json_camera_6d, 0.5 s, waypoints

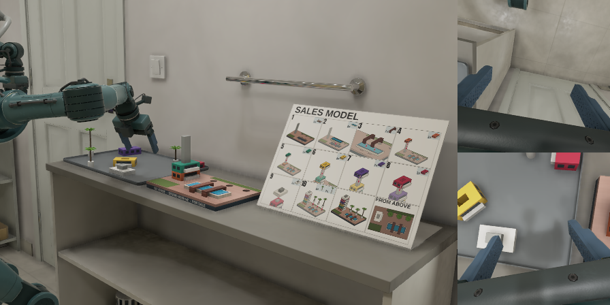R -279 -16 1564, 18 75 63, 92 10 -39, 92. L -788 -165 1817, -2 98 21, -74 -15 66, 110. Base. Camera 1216, 2 -98 -21
{"right": {"position": [-0.279, -0.016, 1.564], "rotation": [0.356, -0.648, 0.673, 0.917, 0.102, -0.387], "gripper": 0.092}, "left": {"position": [-0.788, -0.165, 1.817], "rotation": [-0.676, 0.138, -0.724, -0.737, -0.154, 0.658], "gripper": 0.110}, "base": [0.000, 0.000, 0.000]}

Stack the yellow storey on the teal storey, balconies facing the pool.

{"right": {"position": [-0.368, -0.008, 1.709], "rotation": [0.010, -0.669, 0.743, 1.000, 0.022, 0.006], "gripper": 0.092}, "left": {"position": [-0.788, -0.165, 1.817], "rotation": [-0.676, 0.138, -0.724, -0.737, -0.153, 0.659], "gripper": 0.110}, "base": [0.000, 0.000, 0.000]}
